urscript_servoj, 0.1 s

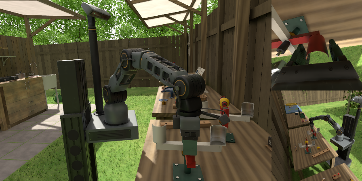R joints 64 45 65 0 70 -49, 313 -519 180, 0 0 -100, -26 -97 0, 66. Torso joints 487. Base. Camera 124 -1038 468, 6 98 -19, 100 -7 -5
servoj([1.1181, 0.7872, 1.1258, 0.0013, 1.2254, -0.8562])
rq_move(75)
set_torso([0.487])
set_base([0.000, 0.000, 0.0000])

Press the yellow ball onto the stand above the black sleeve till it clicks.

servoj([1.1182, 0.7602, 1.0683, 0.0013, 1.3089, -0.8561])
set_base([0.000, 0.000, 0.0002])
